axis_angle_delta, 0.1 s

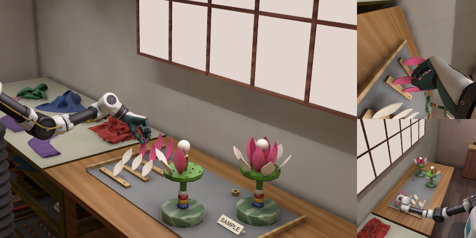R 652 -347 100, -6 -58 -81, 99 -14 3, 0, tips 15 39 125, 24 55 125, 7 53 126, -10 41 66, -22 39 60. Base. Camera -727 -1859 915, 68 65 -33, 69 -72 1

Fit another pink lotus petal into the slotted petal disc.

position: 0.0 0.0 0.0; gripper: 0.0; thumb: 0.0 0.2 -0.2; index: 0.0 -0.3 0.0; middle: 0.0 -0.2 -0.1; ring: 0.0 0.0 0.0; little: 0.0 0.0 0.0
base: 0.0 0.0 0.0
